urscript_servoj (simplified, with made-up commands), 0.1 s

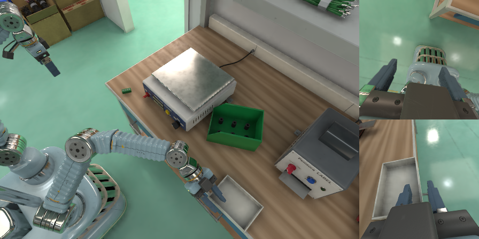R joints -26 52 -97 77 0 44 55, 495 -644 47, -5 -84 -55, -100 6 0, 36. L joints -24 11 1 64 -20 112 18, 425 203 186, 0 0 -100, 0 -100 0, 94. Torso joints 244. Camera 343 -639 806, 36 36 -86, 67 -74 -3
right: servoj([-0.4460, 0.9133, -1.6967, 1.3369, 0.0048, 0.7628, 0.9594])
right: rq_move(157)
left: servoj([-0.4134, 0.1912, 0.0125, 1.1149, -0.3472, 1.9624, 0.3125])
left: rq_move(0)
set_torso([0.244])

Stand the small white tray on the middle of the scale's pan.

right: servoj([-0.4306, 0.9165, -1.6867, 1.3460, 0.0087, 0.7406, 0.9613])
